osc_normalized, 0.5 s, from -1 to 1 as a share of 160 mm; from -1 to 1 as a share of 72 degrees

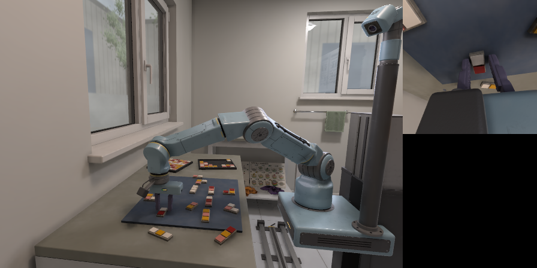R 653 286 28, 1 0 -100, -100 2 -1, 32. Base. Camera 413 978 386, 14 -98 -15, -99 -14 1

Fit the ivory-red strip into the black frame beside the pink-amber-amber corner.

[0.001, 0.001, -0.006, 0.000, 0.000, -0.004, 0.48, 0.000, 0.000, 0.000]
